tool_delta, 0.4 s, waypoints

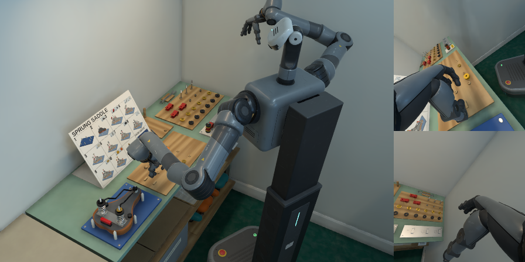R 299 787 1777, 0 100 0, -54 0 84, 96, tips 17 -13 122, 29 106 123, 6 107 125, -18 107 121. L -135 1185 1207, 2 100 -3, -48 -2 -88, 19, tips 17 -21 107, 26 -71 109, 6 -44 75, -13 -40 66. Base. Camera 1287, 2 62 79, 100 -3 0

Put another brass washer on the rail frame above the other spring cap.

R500500500 L500338535501498500500t500500500i500500500m500500500r500500500 B500500500
